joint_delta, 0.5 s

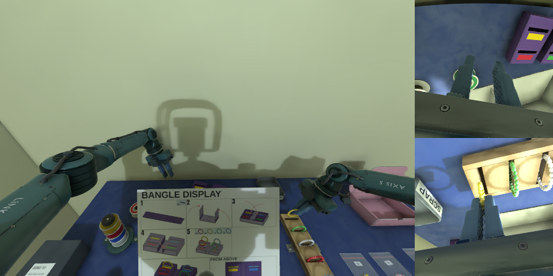R joints 88 68 -116 88 -65 58 -83, 438 -357 82, -1 37 -93, -100 -3 0, 5. L joints 81 17 -100 31 117 -82 -4, 602 185 113, -16 -33 -93, -20 -91 36, 26. Torso joints 431. Base. Camera 119 -1 603, 86 0 -51, 0 -100 0

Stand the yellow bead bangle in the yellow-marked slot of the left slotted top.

R535371525389546558533495 L502503500505500501503500 B500500500
